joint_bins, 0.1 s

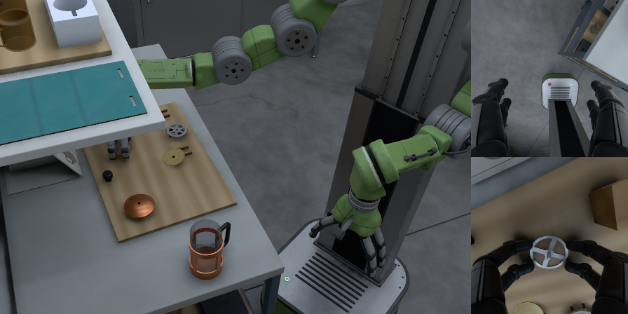R joints 42 27 22 42 144 111 -123, 479 -554 863, 0 0 -100, -71 -71 0, 46, tips 18 -31 134, 18 31 131, -18 31 130, -18 -32 131. L joints -8 -34 83 63 123 145 -140, 435 144 987, 1 -2 -100, -2 -100 1, 126, tips 18 74 147, 18 -74 147, -18 -74 147, -18 74 147. Torso joints 792. Base. Camera 1134 373 1901, -57 -44 -69, -65 76 4

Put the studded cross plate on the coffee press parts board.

128 128 128 128 128 128 128 108 128 127 129 128 129 129 128 129 129 128 127 129 128 128 128 128 128 128 128 255 128 128 128 128 128 128 128 128 128 128 128 128 128 128 128 128
